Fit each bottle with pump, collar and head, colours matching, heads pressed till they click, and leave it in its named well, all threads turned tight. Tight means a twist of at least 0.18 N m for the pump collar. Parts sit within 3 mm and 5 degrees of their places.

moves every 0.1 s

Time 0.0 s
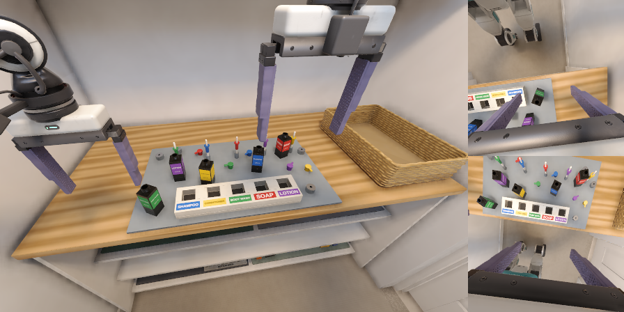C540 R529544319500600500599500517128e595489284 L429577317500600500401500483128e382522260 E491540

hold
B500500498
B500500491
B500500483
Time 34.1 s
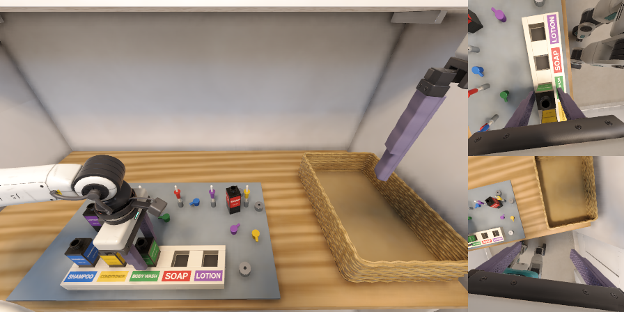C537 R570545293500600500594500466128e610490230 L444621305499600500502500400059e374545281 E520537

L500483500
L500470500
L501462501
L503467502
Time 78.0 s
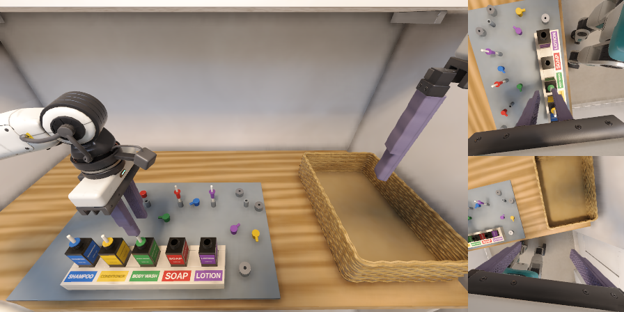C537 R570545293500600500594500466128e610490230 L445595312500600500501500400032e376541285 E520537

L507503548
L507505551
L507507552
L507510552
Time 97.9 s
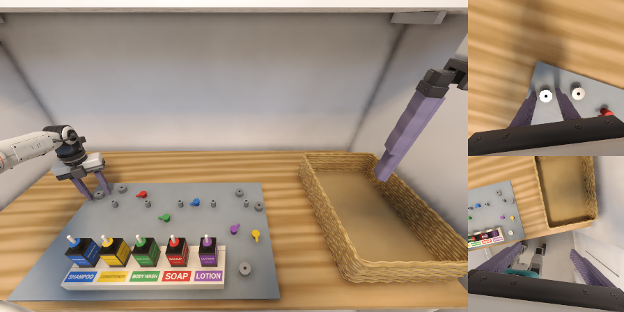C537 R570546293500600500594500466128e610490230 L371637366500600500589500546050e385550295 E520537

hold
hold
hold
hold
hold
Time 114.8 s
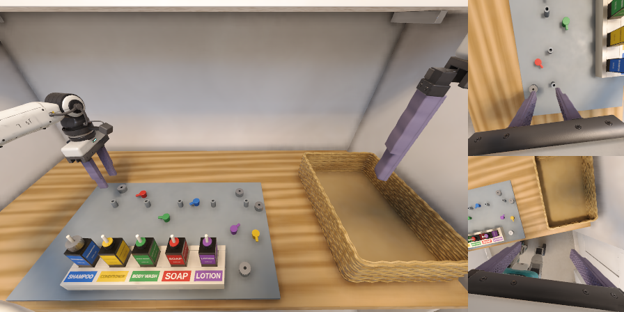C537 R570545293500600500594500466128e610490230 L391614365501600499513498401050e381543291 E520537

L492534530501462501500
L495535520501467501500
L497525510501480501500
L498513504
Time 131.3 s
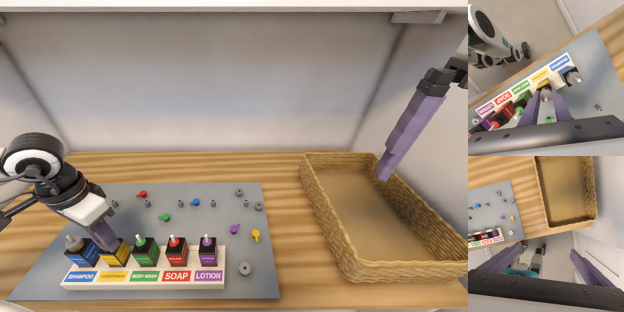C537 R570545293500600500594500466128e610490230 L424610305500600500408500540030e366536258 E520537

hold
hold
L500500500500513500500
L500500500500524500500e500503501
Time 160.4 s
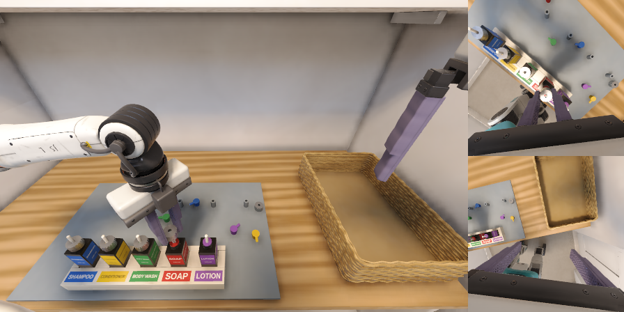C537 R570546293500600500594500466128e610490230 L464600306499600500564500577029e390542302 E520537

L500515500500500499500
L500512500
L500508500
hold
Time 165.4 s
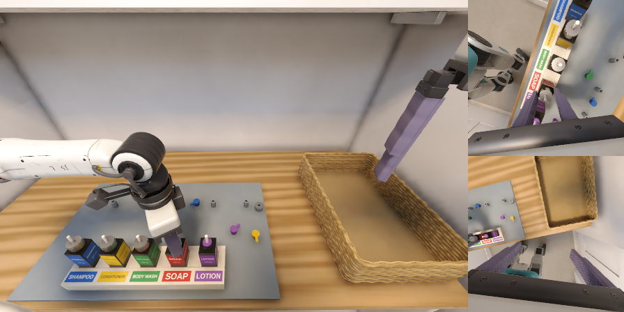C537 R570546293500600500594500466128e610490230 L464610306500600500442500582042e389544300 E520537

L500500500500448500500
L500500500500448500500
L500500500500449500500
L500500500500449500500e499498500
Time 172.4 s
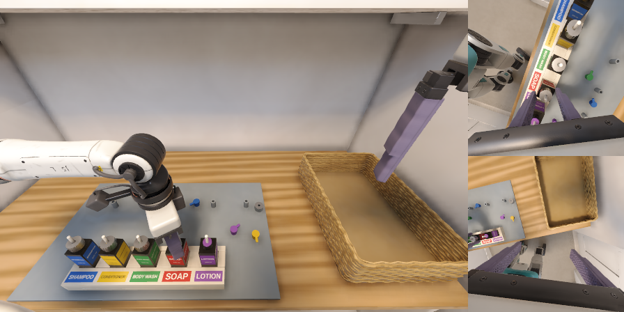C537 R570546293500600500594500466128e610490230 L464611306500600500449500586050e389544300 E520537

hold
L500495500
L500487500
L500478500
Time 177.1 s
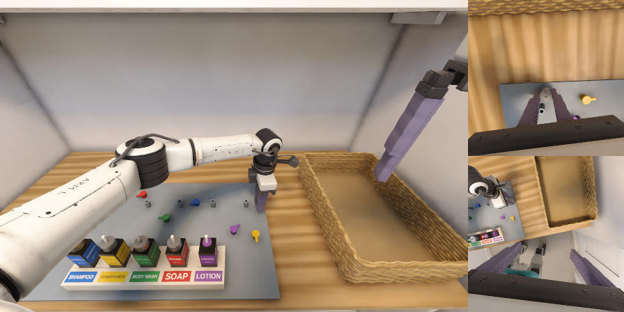C538 R570546293500600500594500466128e610490230 L522632352500600500516500401030e456556319 E520537

L487460485500464500500
L482459478499459500500
L477462472499458500500
L474466469499457500500
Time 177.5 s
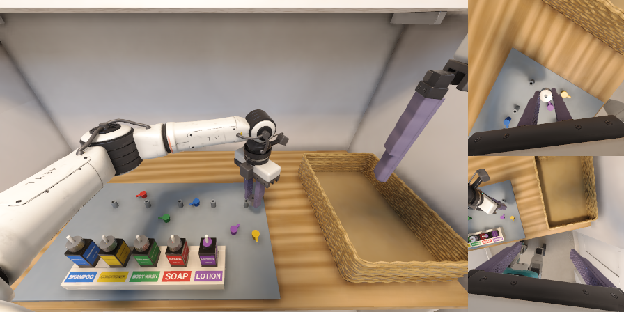C537 R570546293500600500594500466128e610490230 L514615342501600501570500429030e443550321 E520537

L473469466499457500500e466488500
L471472465498457501500e470487499
L470475463498457501500
L470477462499457501500
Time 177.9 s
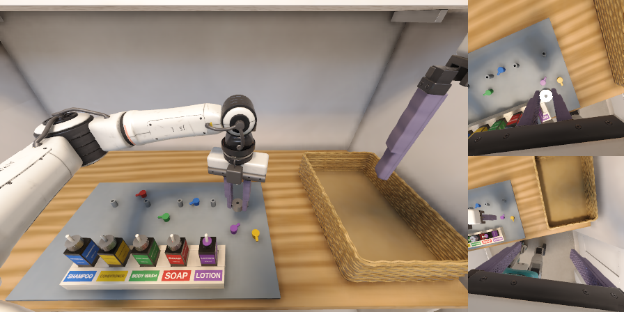C538 R570545293500600500594500466128e609490230 L501602327501600501599500486030e428544320 E520537

L469479462499457500500
L469481462498457500500
L469484462498458501500
L474491468499465501500
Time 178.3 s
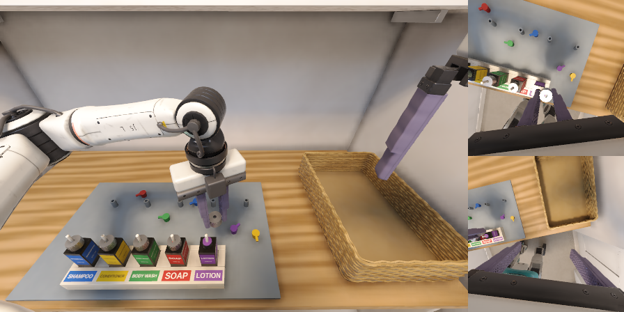C537 R570545293500600500594500466128e609490230 L488594310501600501588499547030e415541317 E520537

L481498476499474501500
L490503487499486501500
L497506496499495500500
L500505500
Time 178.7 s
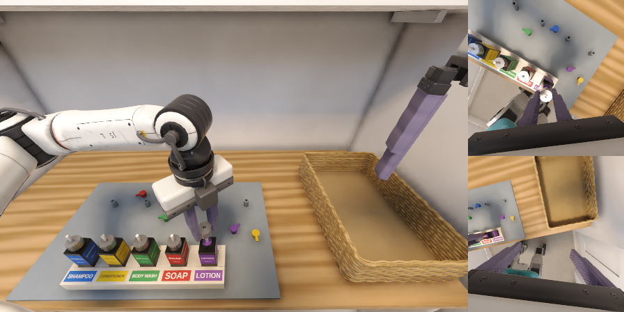C537 R570545293500600500594500466128e609490230 L484596306500600500578500563030e411541315 E520537

L501502500
hold
hold
L500506501
L500512502500500501500
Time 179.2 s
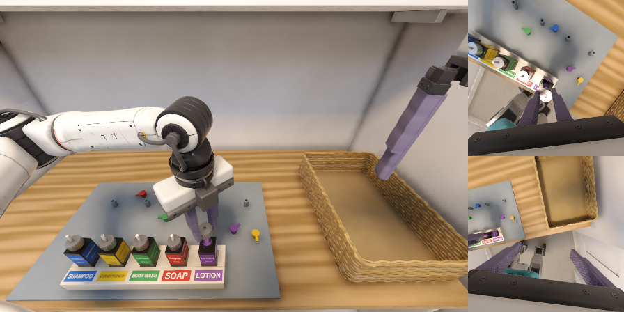C537 R570545293500600500594500466128e609490230 L484597306500600500578500562030e410542315 E520537

L500514502
L500514500
L500512500
L500508500
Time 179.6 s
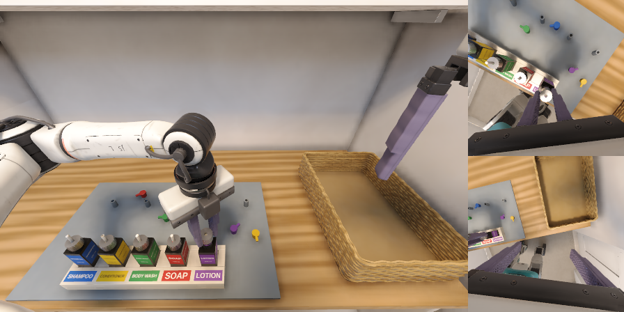C537 R570545293500600500594500466128e609490230 L484603306499600500578501563030e411545315 E520537

L500504500
hold
hold
L500505500
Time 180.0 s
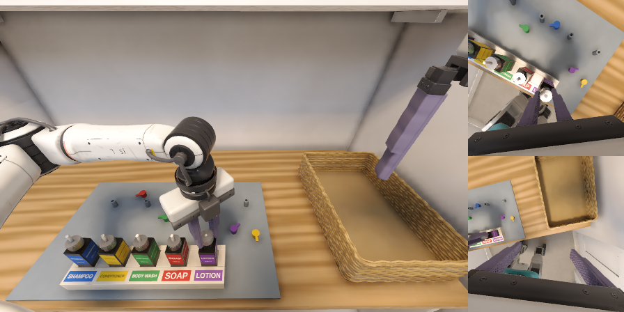C537 R570545293500600500594500466128e609490230 L484604306499600500578500562030e410546315 E520537

L500510500
L500511500
L500509500500504500500
L500506500500523500500
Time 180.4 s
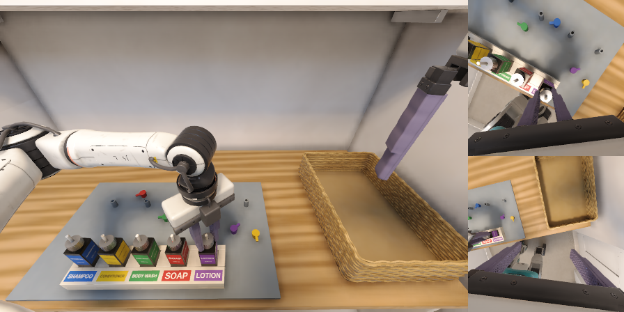C537 R570545293500600500594500466128e609490230 L484608306499600500580501561030e410548314 E520537

L500502500500543500500
L499502500500552500500e497497499
L499502500500554500500
L499502500500554500500
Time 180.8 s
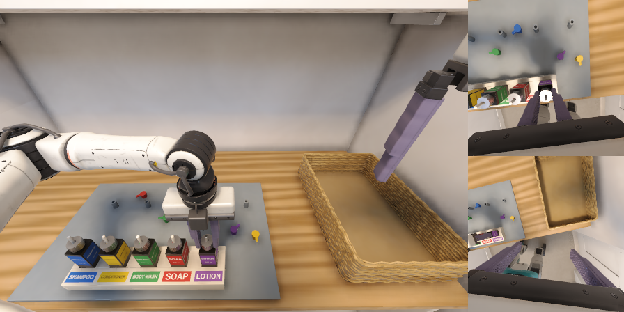C537 R570546293500600500594500466128e610490230 L484610306500600500600500493030e410548314 E520537

L500502500500553500500
L500502500500553500500
L500502500500554500500
L499502500500554500500e500495500
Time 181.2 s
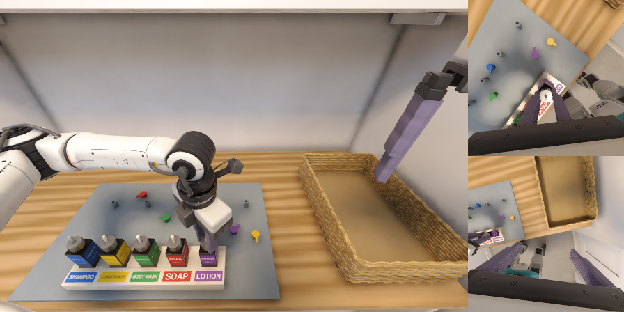C537 R570546293500600500594500466128e610490230 L484610306500600501564501423030e410548314 E520537

L499502500500554500500
L500502500500554500500
L500502500500553500500
L500502500500553500500
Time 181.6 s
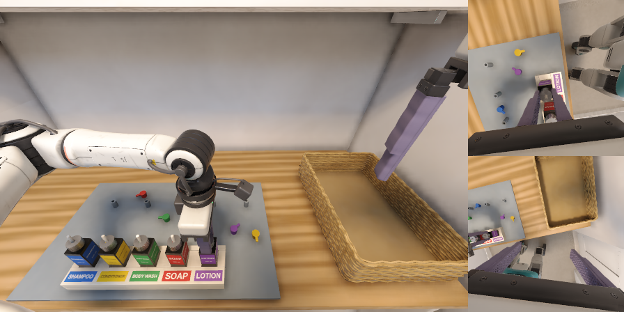C537 R570545293500600500594500466128e609490230 L484609306500600501488501401030e409546314 E520537

L500502500500554500500
L500502500500554500500
L500502500500554500500e500496500
L500502500500554500500
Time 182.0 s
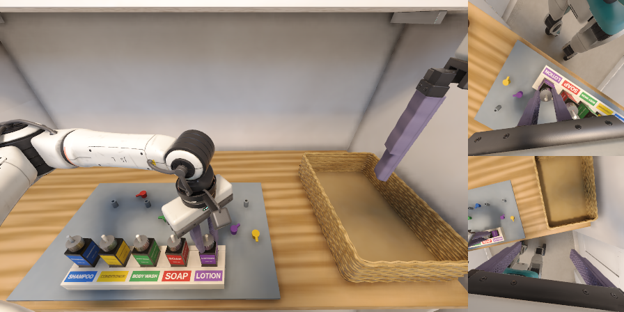C537 R570545293500600500594500466128e610490230 L484609306500600500420501440030e409545314 E520537

L500502500500553500500
L500502500500553500500
L500502500500554500500
L500502500500554500500
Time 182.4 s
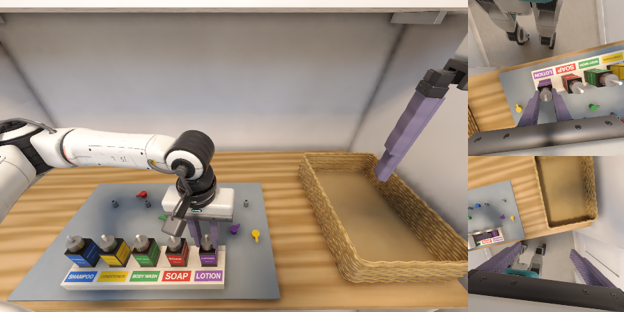C537 R570546293500600500594500466128e610490230 L484609306500600500401500517030e409545314 E520537

L500502500500554500500
L500502500500553500500e500498500
L500502500500553500500
L500502500500554500500
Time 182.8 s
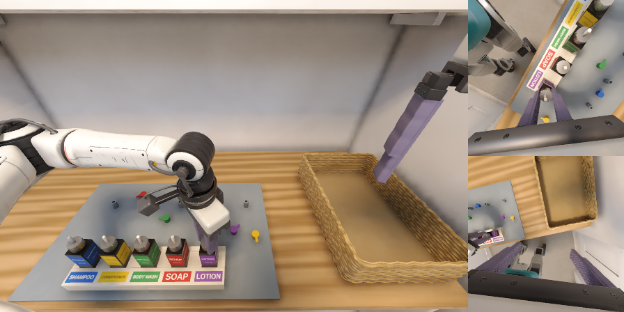C537 R570546293500600500594500466128e610490230 L484610306500600500444500583030e409545314 E520537

L500502500500550500500
L500502500500531500500
L500502500500511500500
hold
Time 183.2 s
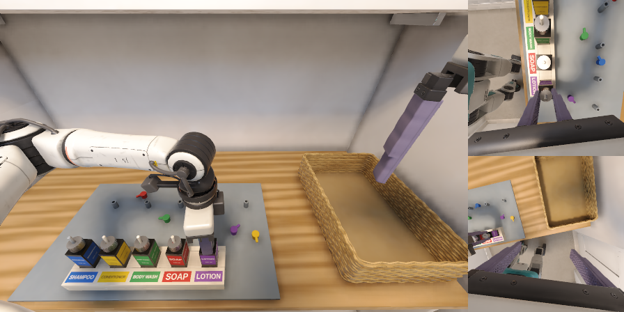C537 R570546293500600500594500466128e610490230 L484610306500600500489500599030e409545314 E520537

hold
L500501500500500500512
hold
hold
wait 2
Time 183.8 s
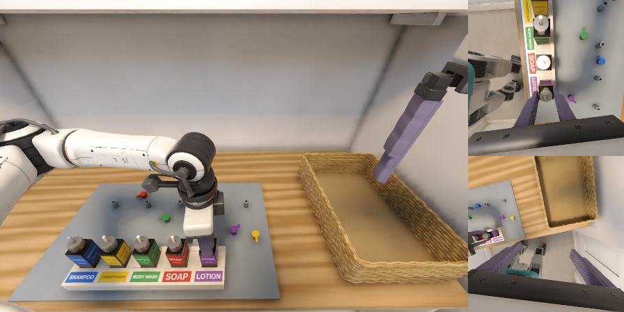C537 R570546293500600500594500466128e610490230 L484611306500600500490500599042e410546314 E520537

hold
L500500500500488500500
L500500500500467500500e499499500
L500500500500453500500
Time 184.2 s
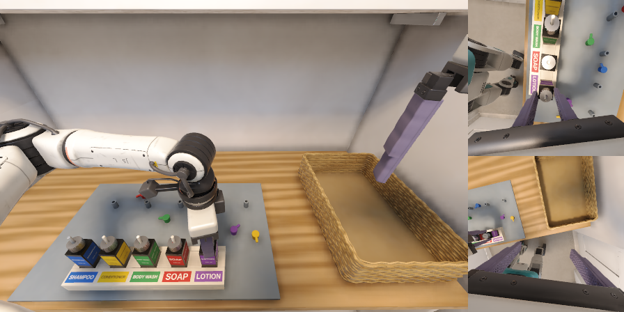C537 R570546293500600500594500466128e610490230 L484611306500600500467500594042e409545314 E520537

L500500500500449500500
L500500500500448500500
L500500500500448500500e499499500
L500500500500448500500
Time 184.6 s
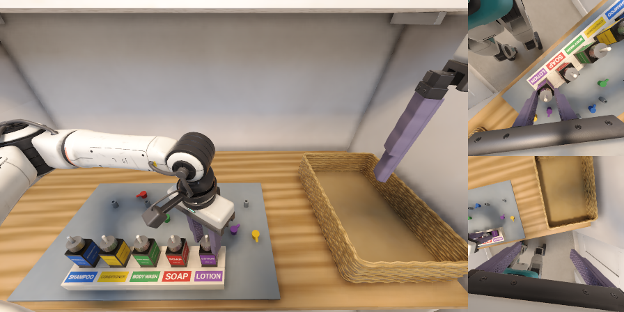C537 R570546293500600500594500466128e610490230 L484610306500600500410500544042e409545314 E520537

L500500500500448500500
L500500500500448500500
L500500500500448500500
L500500500500448500500e499500500
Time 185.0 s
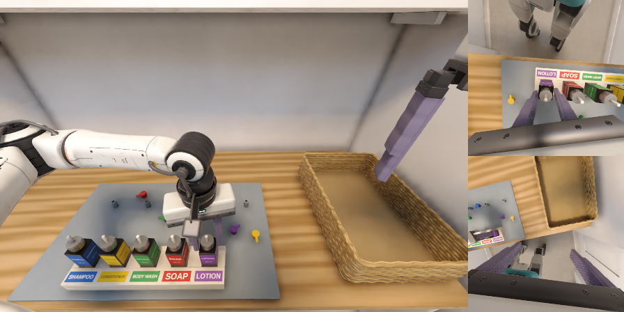C537 R570546293500600500594500466128e610490230 L484610306500600500406500467042e409546314 E520537

L500500500500448500500
L500500500500448500500
L500500500500448500500
L500500500500448500500
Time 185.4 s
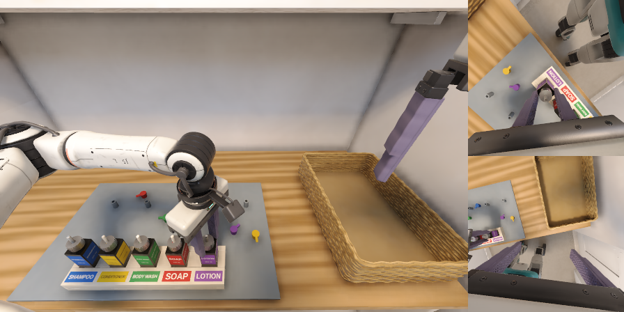C537 R570546293500600500594500466128e610490230 L484610306500600500457500410042e410547314 E520537

L500500500500448500500e499499500
L500500500500448500500
L500500500500448500500
L500500500501449500500
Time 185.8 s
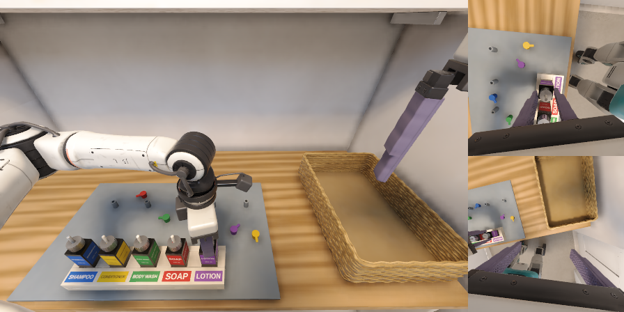C537 R570546293500600500594500466128e610490230 L484610306500600500534500406042e410547314 E520537

L500500500501449500500
L500500500500448500500
L500500500500448500500e499500500
L500500500500448500500
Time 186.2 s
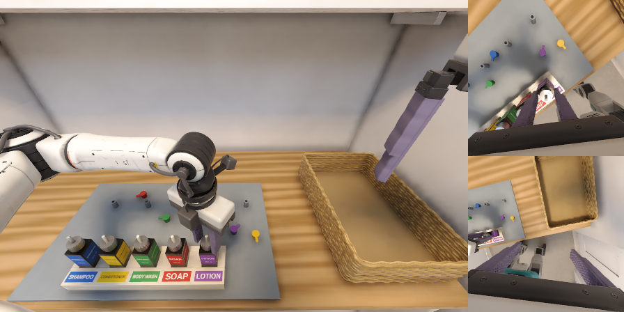C537 R570546293500600500594500466128e610490230 L484610306500600500590500457042e410548314 E520537

L500500500500448500500
L500501500500448500500
L500501500500448500500e499501500
L500500500500448500500
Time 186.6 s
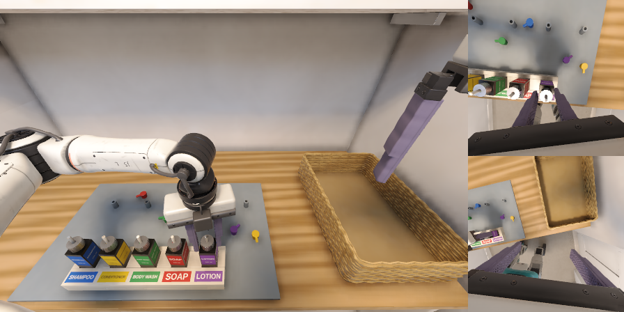C537 R570546293500600500594500466128e610490230 L484611306500600500594500534042e410549314 E520537

L500499500500448500500
L500500499500460500500
L500500500500481500500
hold
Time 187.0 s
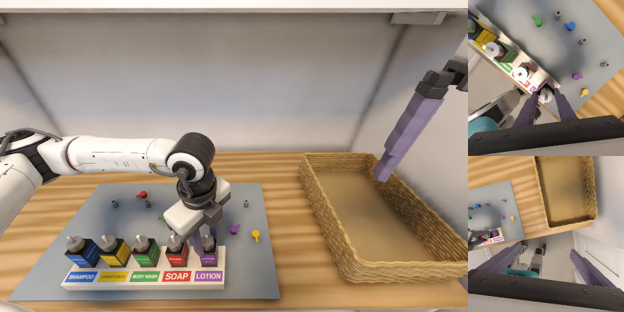C537 R570546293500600500594500466128e610490230 L484610306500600500561500579042e410550314 E520537

L500500500
L500500500500500500479
hold
hold
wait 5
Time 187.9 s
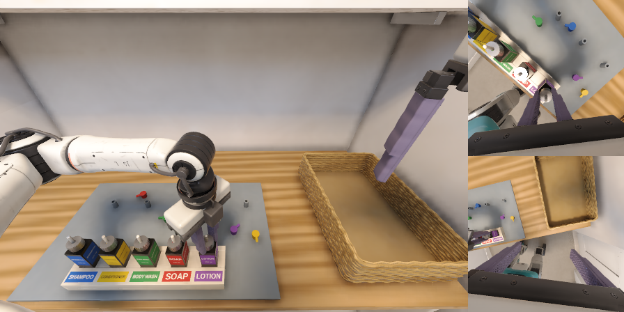C537 R570546293500600500594500466128e610490230 L484610306500600500561500579030e410550314 E520537

hold
hold
L500500500500513500500
L500500500500534500500e502495501
L500500500500548500500
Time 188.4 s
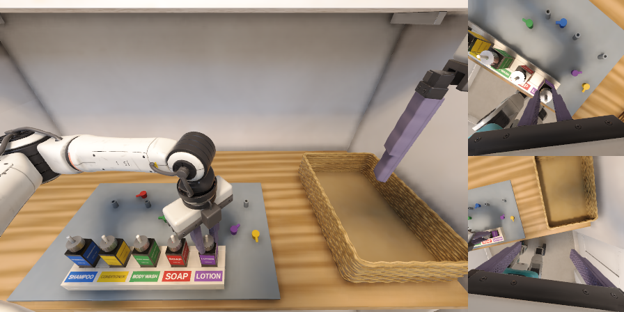C537 R570546293500600500594500466128e610490230 L484610306500600500578500562029e410549314 E520537

L500500500500553500500
L500500500500554500500
L500501500500553500500
L500500500500553500500
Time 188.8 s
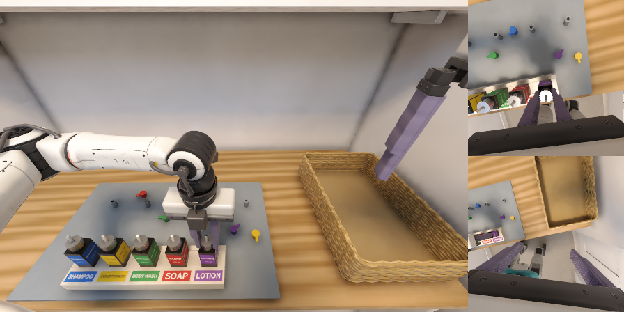C537 R570545293500600500594500466128e609490230 L484610306500600500599500487029e410548314 E520537

L500500500500554500500e498497500
L499500500500554500500
L499500500500553500500
L500501501500553500500
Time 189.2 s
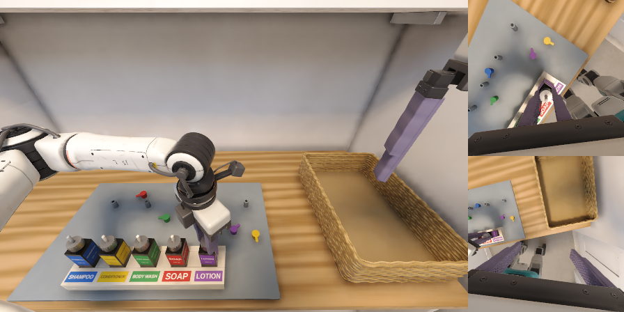C537 R570546293500600500594500466128e610490230 L484610306500600500559500419029e409548314 E520537

L500501501500554500500e499497500
L500501500500554500500
L500501500500553500500
L500501500500553500500
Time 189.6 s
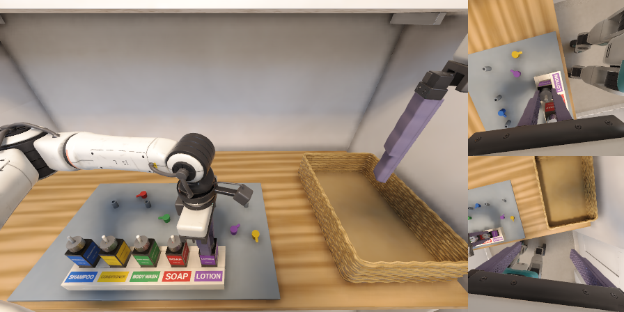C537 R570546293500600500594500466128e610490230 L484611306500600500482500402029e409547314 E520537

L500501500500554500500
L500501500500554500500e498497500
L500501501500553500500
L500500501500553500500
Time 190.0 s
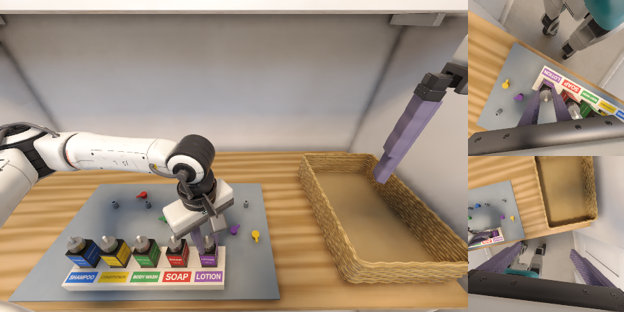C537 R570547293500600500594500466128e610490230 L484611306500600500416500445029e409547314 E520537

L500500500500554500500
L500500500500554500500
L500500500500554500500
L500500500500553500500e500496501
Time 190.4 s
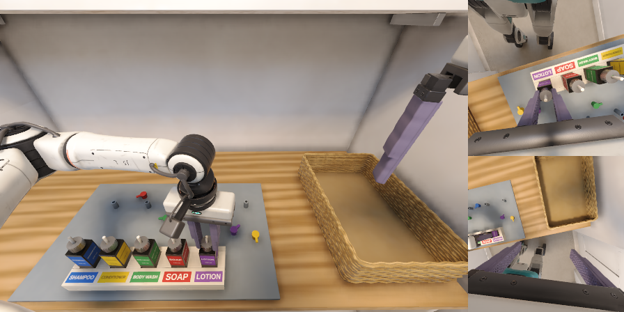C537 R570547293500600500594500466128e610490230 L484611306500600499403500523029e409547314 E520537

L500500500500553500500
L500500500500555500500
L499500500500556500500
L499500500500543500500
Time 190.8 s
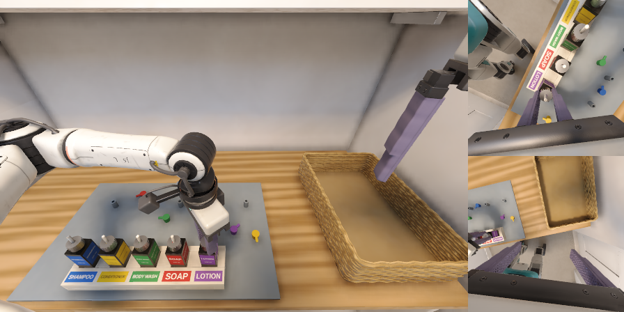C537 R570546293500600500594500466128e610490230 L484611306500600499449501586030e410545314 E520537

L499500500500521500500
L500500500500507500500
hold
hold
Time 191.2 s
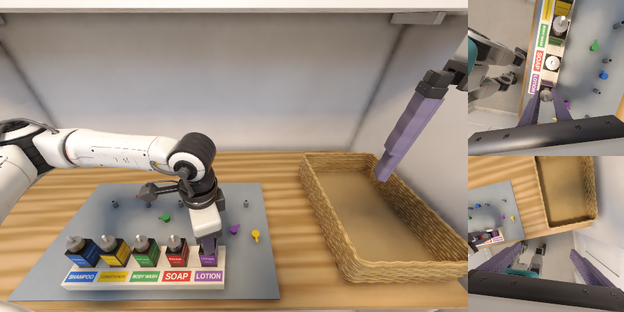C537 R570546293500600500594500466128e610490230 L484611306500600499465501594030e410545314 E520537

L500500500500513500500
L500500500500524499500e498496499
L500500500500518499500
L500500500500507500500
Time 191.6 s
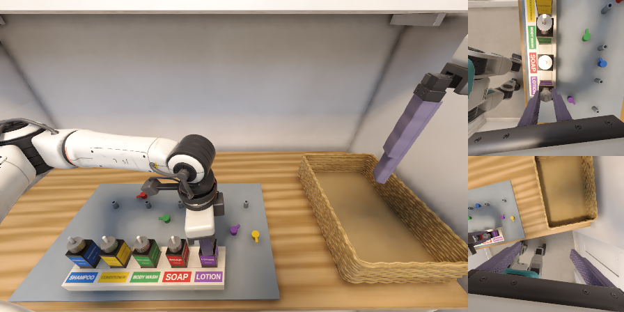C537 R570547293500600500594500466128e610490230 L484612306500600499487501599029e409545314 E520537

hold
hold
L500500500500507500500
L500500500500513500500
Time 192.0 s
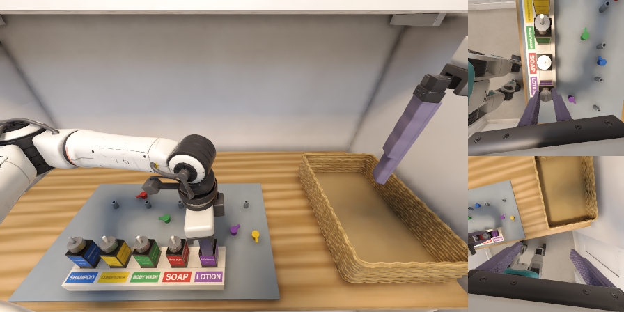C537 R570547293500600500594500466128e610491230 L484612306500600499491501600029e410545314 E520537

L500500500500511500500
hold
hold
L500500500500502500513
hold
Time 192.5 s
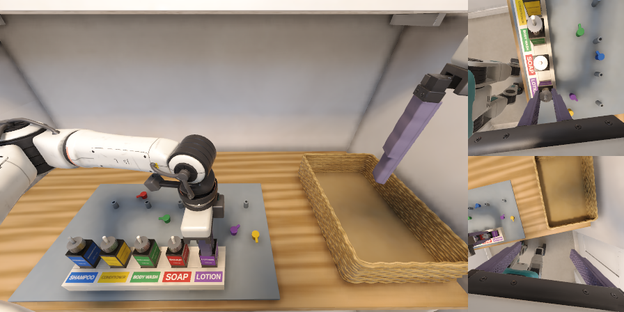C537 R570547293500600500594500466128e610490230 L484612306500600500499500600029e410545314 E520537

hold
hold
hold
hold
L500499500
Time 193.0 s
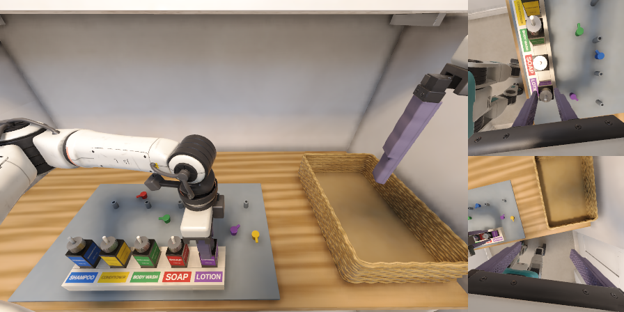C537 R570547293500600500594500466128e610490230 L484612306500600500500500600042e410545314 E520537

L500491500
L500483500
L500476500500498500500
L499473502500493500500
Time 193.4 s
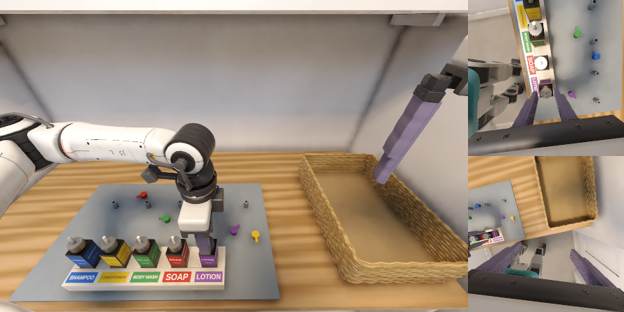C537 R570547293500600500594500466128e610490230 L484605306500600500499500600042e410542314 E520537

L496478510500479500500
L494486519500466500500
L491494526500458500500
L490499530500455500500e489497494
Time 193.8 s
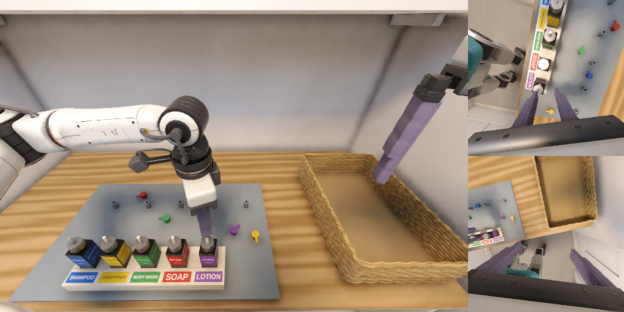C537 R570547293500600500594500466128e610490230 L482598314500600500455500589042e407540313 E520537

L489504530500454500500e491498495
L490506530500454500500e492500496
L490508530500454500500
L489509530500454500500
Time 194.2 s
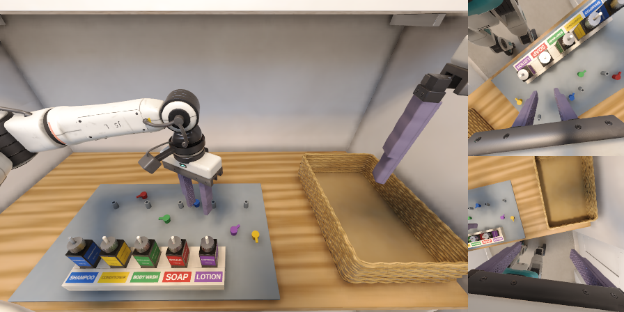C537 R570547293500600500594500466128e610490230 L477600327500600499408501539042e403540311 E520537

L489511529500454500500
L490512528501454500500
L491514528501454501500
L491515527500454500500
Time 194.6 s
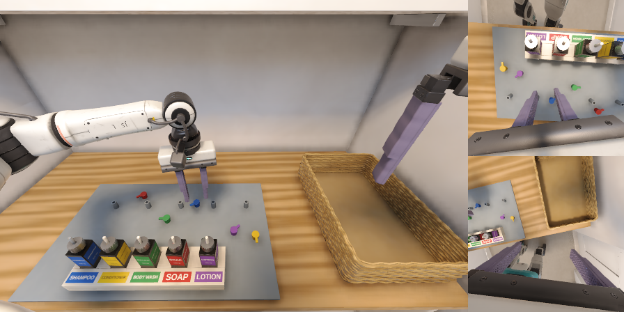C537 R570547293500600500594500466128e610491230 L472606339500600500405500470042e403542311 E520537

L491517526500455500500
L491518525501454500500e502503501
L491520523501454500500
L492521522501454500500
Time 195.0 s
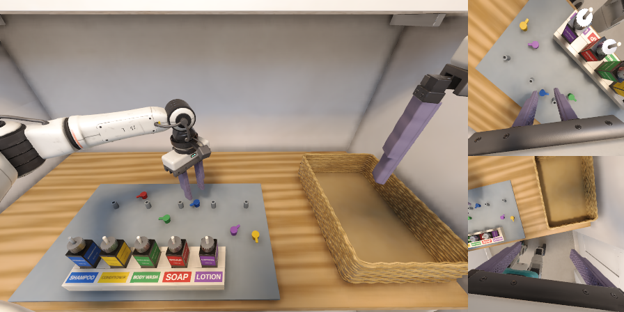C537 R570547293500600500594500466128e610491230 L468614350500600500447500415042e404544311 E520537

L493525519500454500500
L495527516500455500500
L497526511501458500500
L498524506501464500500
